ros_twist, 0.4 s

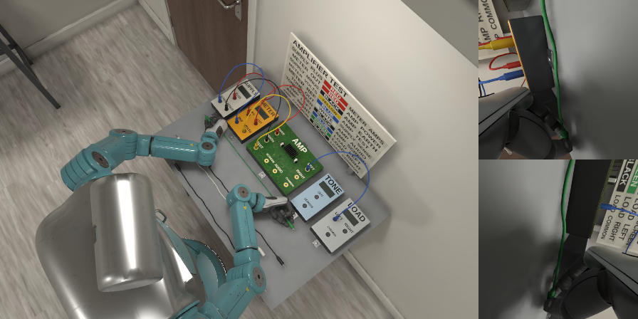R 490 -122 14, 2 -84 -54, 100 2 0, 0, tips 15 37 124, 16 58 126, 6 44 66. L 490 376 14, 2 84 -54, -100 2 0, 0, tips 15 -37 124, 16 -58 125, 7 -44 66. Base. Camera 184 -246 1348, 21 29 -93, 81 -59 0

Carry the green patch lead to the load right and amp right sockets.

right_twist: {linear: {x: 0.024, y: -0.039, z: 0.141}, angular: {x: 0.49, y: 0.02, z: -0.06}}
right_gripper: {position: 0.000}
right_thumb: {thumb_x: -0.002, thumb_y: -0.009, thumb_z: 0.003}
right_index: {index_x: -0.002, index_y: 0.010, index_z: 0.003}
right_middle: {middle_x: 0.000, middle_y: 0.003, middle_z: -0.008}
left_twist: {linear: {x: 0.012, y: -0.055, z: 0.144}, angular: {x: -0.49, y: 0.02, z: 0.06}}
left_gripper: {position: 0.000}
left_thumb: {thumb_x: -0.001, thumb_y: 0.010, thumb_z: 0.004}
left_index: {index_x: -0.003, index_y: -0.010, index_z: 0.005}
left_middle: {middle_x: 0.000, middle_y: -0.003, middle_z: -0.005}
cmd_vel: {linear: {x: 0.000, y: 0.000}, angular: {z: 0.000}}
